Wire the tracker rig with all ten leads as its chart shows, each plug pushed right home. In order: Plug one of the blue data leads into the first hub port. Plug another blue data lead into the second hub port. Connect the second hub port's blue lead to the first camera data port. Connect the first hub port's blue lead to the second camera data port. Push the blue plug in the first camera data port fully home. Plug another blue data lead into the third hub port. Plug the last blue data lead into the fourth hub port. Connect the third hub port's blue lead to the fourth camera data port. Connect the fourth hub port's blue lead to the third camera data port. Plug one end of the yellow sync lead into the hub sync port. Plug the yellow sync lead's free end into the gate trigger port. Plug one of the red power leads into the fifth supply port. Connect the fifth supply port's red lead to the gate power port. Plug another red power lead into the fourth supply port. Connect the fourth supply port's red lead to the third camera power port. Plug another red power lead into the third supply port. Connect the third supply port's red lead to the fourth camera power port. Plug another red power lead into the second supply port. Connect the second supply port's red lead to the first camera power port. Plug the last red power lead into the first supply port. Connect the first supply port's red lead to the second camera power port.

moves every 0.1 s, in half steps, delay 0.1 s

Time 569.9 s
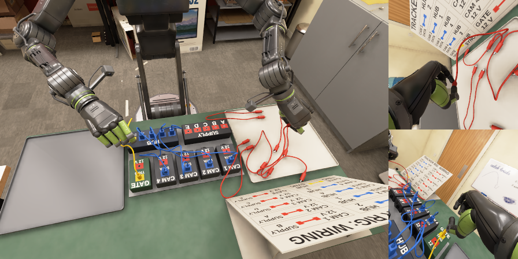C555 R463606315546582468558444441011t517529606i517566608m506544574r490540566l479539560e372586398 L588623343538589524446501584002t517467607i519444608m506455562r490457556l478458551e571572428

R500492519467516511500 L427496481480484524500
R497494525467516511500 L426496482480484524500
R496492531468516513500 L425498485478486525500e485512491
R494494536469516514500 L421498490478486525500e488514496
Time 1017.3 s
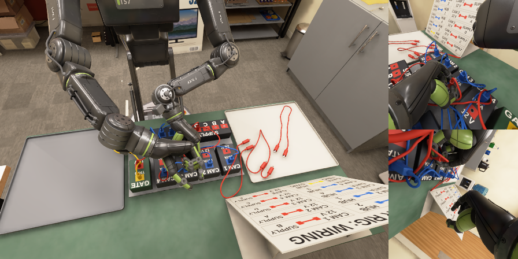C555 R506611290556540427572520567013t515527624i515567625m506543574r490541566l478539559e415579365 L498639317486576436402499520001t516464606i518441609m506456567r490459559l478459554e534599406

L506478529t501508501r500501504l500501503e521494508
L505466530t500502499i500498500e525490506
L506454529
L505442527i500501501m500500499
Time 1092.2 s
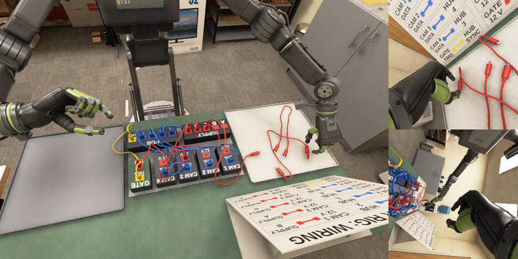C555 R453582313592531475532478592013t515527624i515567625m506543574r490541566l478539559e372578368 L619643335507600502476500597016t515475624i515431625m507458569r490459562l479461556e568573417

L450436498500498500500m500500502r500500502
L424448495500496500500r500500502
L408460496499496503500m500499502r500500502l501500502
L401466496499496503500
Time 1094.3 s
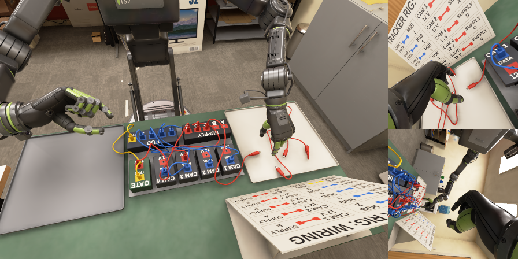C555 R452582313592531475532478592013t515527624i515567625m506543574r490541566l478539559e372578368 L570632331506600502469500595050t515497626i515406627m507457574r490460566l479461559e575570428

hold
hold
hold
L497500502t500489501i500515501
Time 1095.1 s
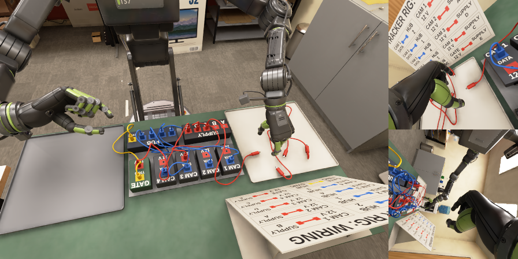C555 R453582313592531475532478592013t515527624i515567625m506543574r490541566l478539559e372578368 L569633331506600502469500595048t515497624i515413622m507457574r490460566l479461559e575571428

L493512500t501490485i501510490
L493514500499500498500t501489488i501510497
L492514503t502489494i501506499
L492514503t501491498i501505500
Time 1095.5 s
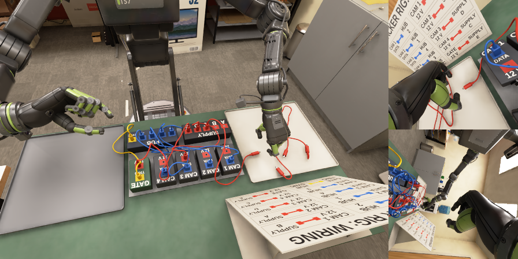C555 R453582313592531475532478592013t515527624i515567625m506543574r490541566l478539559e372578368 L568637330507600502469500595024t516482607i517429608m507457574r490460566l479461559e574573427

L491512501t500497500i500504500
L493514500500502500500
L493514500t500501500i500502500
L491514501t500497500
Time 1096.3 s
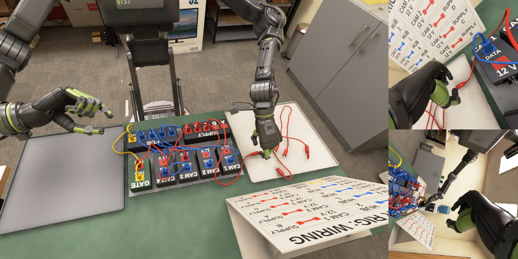C555 R452582313592531475532478592013t515527624i515567625m506543574r490541566l478539559e372578368 L565644330508600502470500596014t517474606i517434608m507457574r490460566l479461559e572577425

L495514503t500497500i500503499m500500499l500500499
L497514502t501499500i500498500m500500501r500500501l500500501
L498514501m500500501
L498510501t500500501
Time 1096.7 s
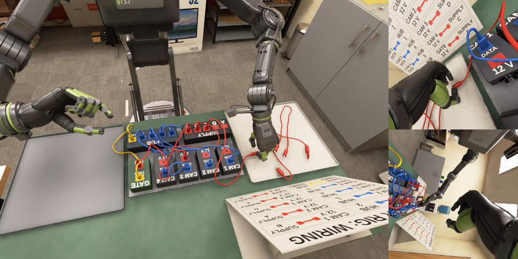C555 R452582313592531475532478592013t515527624i515567625m506543574r490541566l478539559e372578368 L564648330508600503471500596011t517472606i518435607m507457574r490460566l479461559e570578424

L498506501
hold
hold
hold
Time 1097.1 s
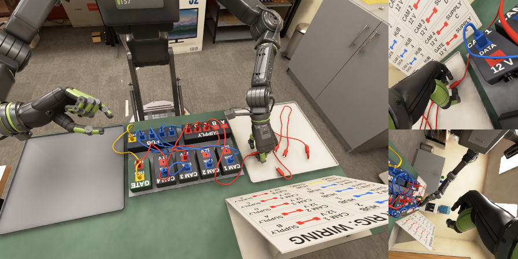C555 R452582313592531475532478592013t515527624i515567625m506543574r490541566l478539559e372578368 L564649330508600503471500596012t517472607i518434607m506457574r490460566l478461560e570579424

L499498503
L499502503
L499506503
L498510501
L498510501
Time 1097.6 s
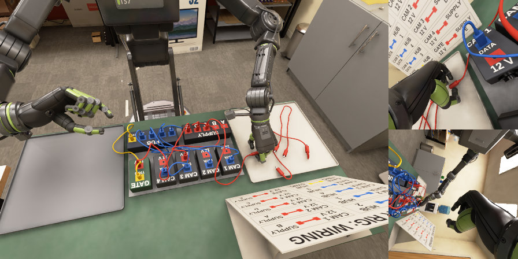C555 R452582313592531475532478592013t515527624i515567625m506543574r490541566l478539559e372578368 L564651330508600503471500596012t517472607i518434607m506457574r490460566l478461560e570580424

L499510503
L499508503
L498504501
hold
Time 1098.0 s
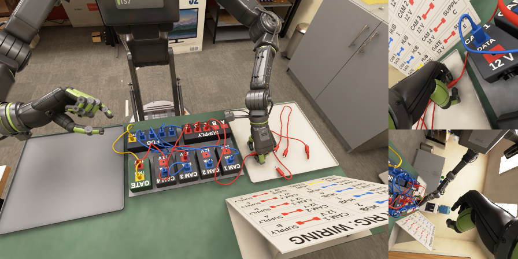C555 R452582313592531475532478592013t515527624i515567625m506543574r490541566l478539559e372578368 L564653330508600503471500596012t517472607i518434607m506457574r490460566l478461560e569580424

hold
Lt500494500i500504501
hold
L499498503i500504500
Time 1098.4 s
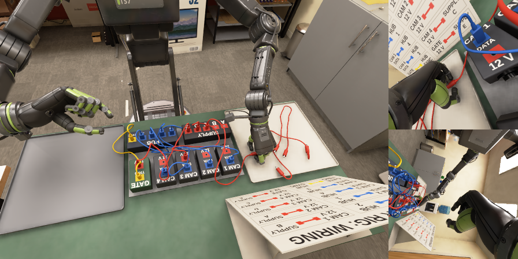C555 R452582313592531475532478592013t515527624i515567625m506543574r490541566l478539559e372578368 L564653330508600503471500596009t517470607i518435608m506457574r490460566l478461560e569581424

Li501505500
Li500505500
Lt500503499i500505500
Lt500504499i500505500
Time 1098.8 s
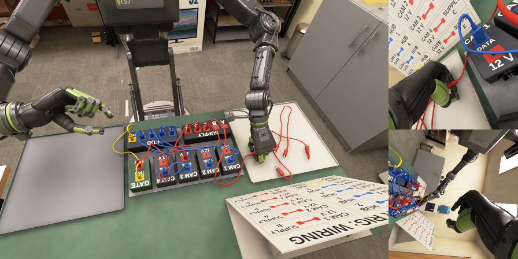C555 R452582313592531475532478592013t515527624i515567625m506543574r490541566l478539559e372578368 L564653330508600503471500596003t517466607i518440608m506457574r490460566l478461560e569581424

Lt500500499i500502499r500500499l500500499
Lt501495498i501503498m500500497r500500497l501500497
Lt501494498i501503498
Lm500500497r500500497l501499497
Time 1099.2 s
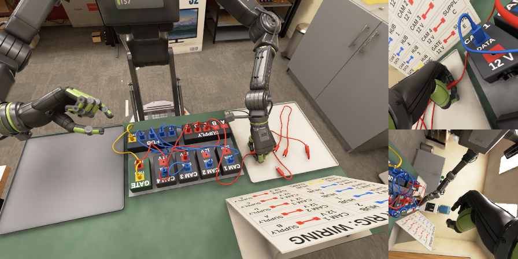C555 R452582313592531475532478592013t515527624i515567625m506543574r490541566l478539559e372578368 L564653330508600503471500596002t517467606i519443607m506457573r490460565l479461558e569581424

Lt500496499i500504498m500500497r500500497l501499497
Lm500500497r500500497
Lm500500497r500500497l500500498
Lm500500497r500500497l500500498
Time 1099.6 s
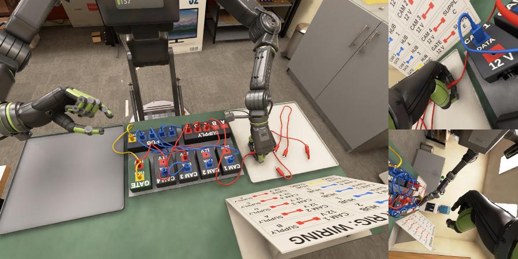C555 R452582313592531475532478592013t515527624i515567625m506543574r490541566l478539559e372578368 L564653330508600503471500596001t517466606i519443607m506457569r490460561l479460555e569581424

hold
Lm500500497r500499497l500499498
hold
Lm500500497l500499498
hold
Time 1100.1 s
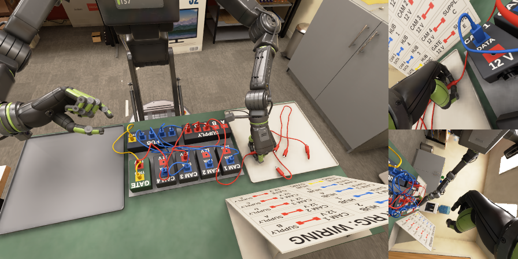C555 R452582313592531475532478592013t515527624i515567625m506543574r490541566l478539559e372578368 L564653330508600503471500596001t517466606i519443607m506456565r490459557l478459552e569581424

Lm500499498r500499499l500499499
L498496501t501496498i501505498
L498494501r499498499
L500486504m500499500
L501478509t500495498
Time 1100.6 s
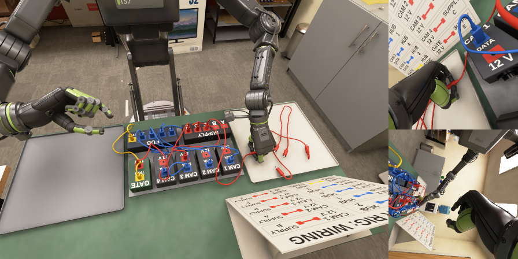C555 R452582313592531475532478592013t515527624i515567625m506543574r490541566l478539559e372578368 L564653330508600503471500596002t518466606i519443607m506455563r490458556l478458551e569580424

L505472520
L514468534e526474526
L523472552500502500500
L533480569500506500500
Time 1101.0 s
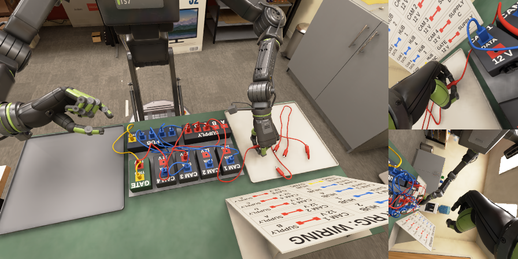C555 R452582313592531475532478592013t515527624i515567625m506543574r490541566l478539559e372578368 L566647335509600503471500596002t517466606i519443607m506455563r490457556l478458551e573577428

L542488582500508500500
L548492588500508500500
L549494590500508500500
L547494591501508502500
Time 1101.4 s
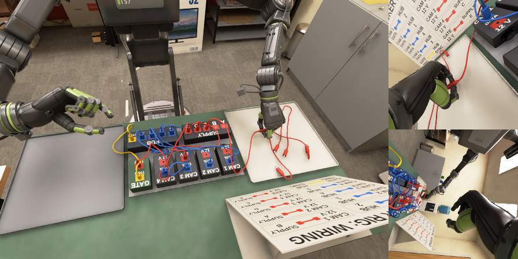C555 R453582313592531475532478592013t515527624i515567625m506543574r490541566l478539559e372578368 L576645353509600502477500597002t517466606i519443607m506455563r490457556l478458551e581570444

L543500584501508502500
L536508569500508500500
L522518547
L506526522500502500500
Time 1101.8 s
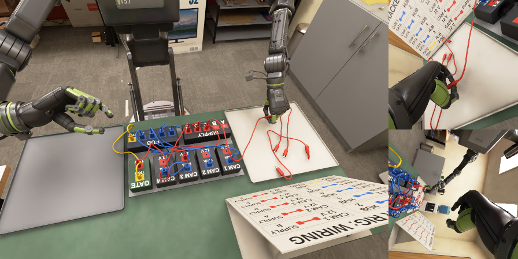C555 R453582313592531475532478592013t515527624i515567625m506543574r490541566l478539559e372578368 L584646370509600501482500598002t517466606i519443607m506455563r490457556l478458551e584561459

L496528505
L492522498
L492514498
L494508499
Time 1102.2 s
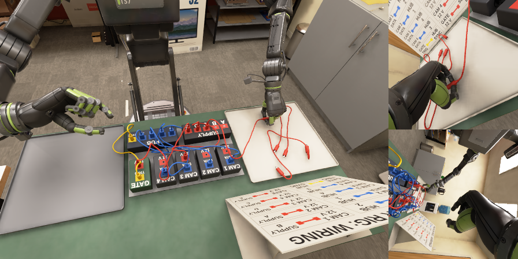C555 R453582313592531475532478592013t515527624i515567625m506543574r490541566l478539559e372578368 L584652371508600501483500599002t517466606i519443607m506455563r490457556l478458551e584563459

L496502500
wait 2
L498498501
hold
Lt501496498i501504498
L498496501t500497499
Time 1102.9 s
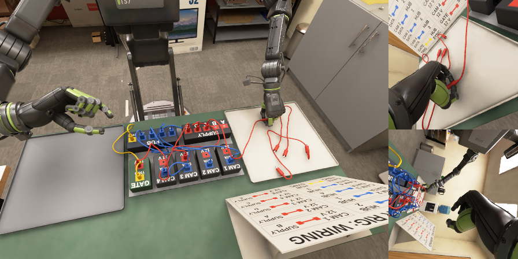C555 R453582313592531475532478592013t515527624i515567625m506543574r490541566l478539559e372578368 L584653370509600501483500599002t517466606i519443607m506455563r490457556l478458551e584564458

L497496502502500492500i500503499m500500501r500500501l501500501
L497496502505500478500t500498499m500501502l501501501
L496496500506500468500r500500502l501501502
L497496499506500464500t500498499m500501502
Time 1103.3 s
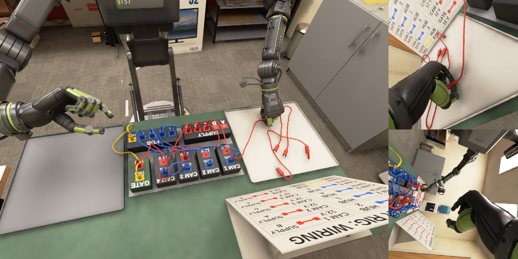C555 R453582313592531475532478592013t515527624i515567625m506543574r490541566l478539559e372578368 L584653370522597504483500599002t517466606i518442608m506456564r490458557l479459552e583566457

L497496499506500464500m500500502r500501502l500501502
L496496500506500464500m500500502
L497498502506502464500i501503499m500500502e492520476
L497498502506500464500r500500501
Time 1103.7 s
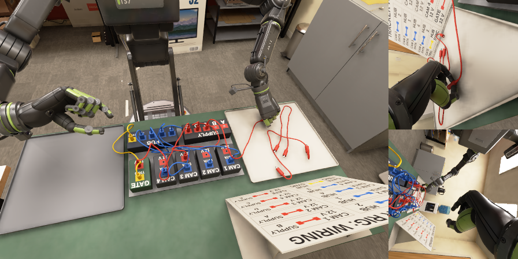C555 R453582313592531475532478592013t515527624i515567625m506543574r490541566l478539559e372578368 L585652371548587508483500599002t517466606i518442608m506456567r490459559l478460554e582570453

L496498500504500465500l501500501
L497498502507500465500
L498498501507500465500
L498498501506500464500
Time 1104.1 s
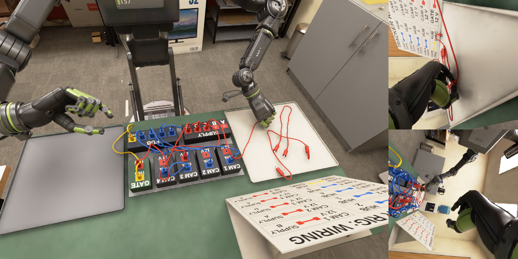C555 R453582313592531475532478592013t515527624i515567625m506543574r490541566l478539559e372578368 L585651370567574511483500599002t517466606i519442608m506456567r490458560l479460554e580575449

L497500502505500471500
hold
L499502503
Lt500499499i500503498m500500501
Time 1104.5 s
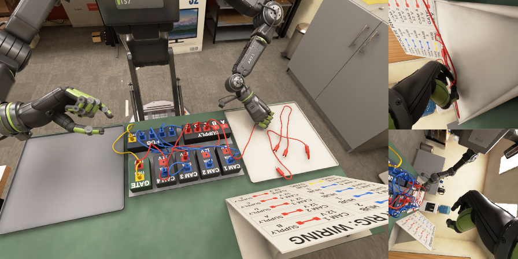C555 R452582313592531475532478592013t515527624i515567625m506543574r490541566l478539559e372578368 L585651370578562513483500599002t517466606i519442608m506456567r490458560l479460555e577580445

hold
hold
L498498501t500499500i500502499
Lt500500501i501500500m500500499
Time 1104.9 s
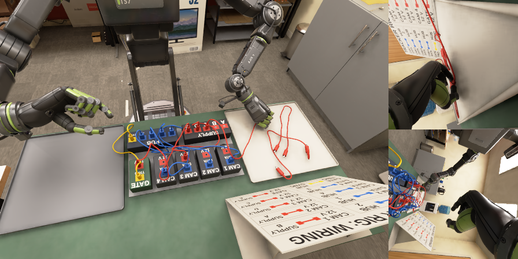C555 R452582313592531475532478592013t515527624i515567625m506543574r490541566l478539559e372578368 L585652371577562514483500599002t517466606i518442608m506456568r490458560l479460555e577580445

Lt500502500i500498500
Lt500503500i500497500
hold
hold
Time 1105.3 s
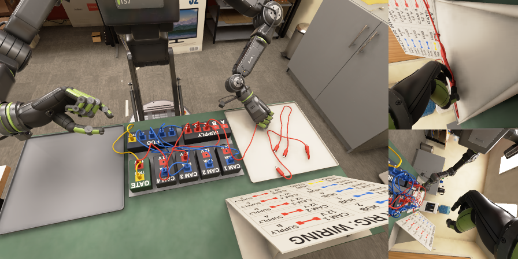C555 R453582313592531475532478592013t515527624i515567625m506543574r490541566l478539559e372578368 L585652371577562514483500599006t517469606i518439608m506456567r490458560l479460555e577580445

Lt500499500
hold
hold
hold
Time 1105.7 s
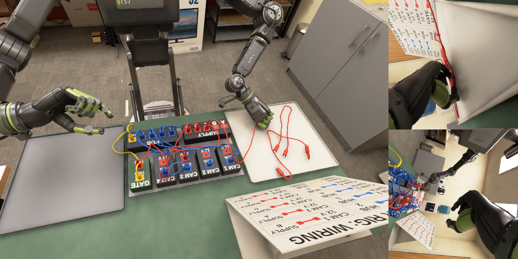C555 R453582313592531475532478592013t515527624i515567625m506543574r490541566l478539559e372578368 L585652371577562514483500599006t517468606i518439608m506456567r490458560l479460555e577580445

hold
L498496501t500503500i499496500m500500502r500500501l500500501
L496494500499498498500m500500504r500500502l500501502
L492494498500492500500m500500505r500500503l500501504
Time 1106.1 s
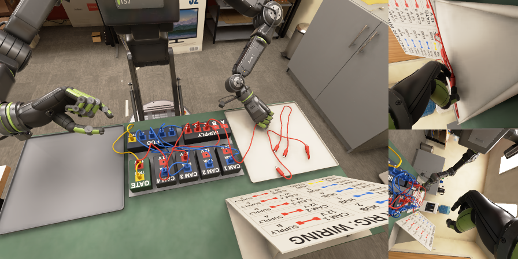C555 R453582313592531475532478592013t515527624i515567625m506543574r490541566l478539559e372578368 L585651371578561514482500598009t517470606i518436608m506456569r490459561l478460555e577580445

L486498497500490500500t501501500m500500504l501501503
L488500496500490500500m500500503r500500502l500500502
L492500498500492500500i500501500r500500502l500500502
L494500499
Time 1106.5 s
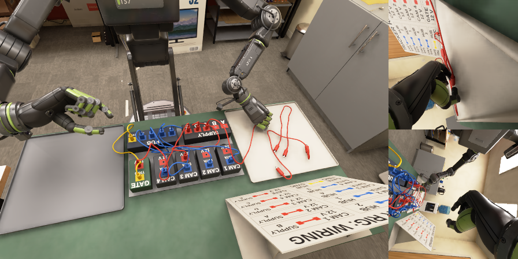C555 R452582313592531475532478592013t515527624i515567625m506543574r490541566l478539559e372578368 L583651370576562519475500597010t518471606i517435608m506456573r490459564l478461559e575583442

L497500502500498500500m500500501r500501501
L498500501r500501501
hold
hold
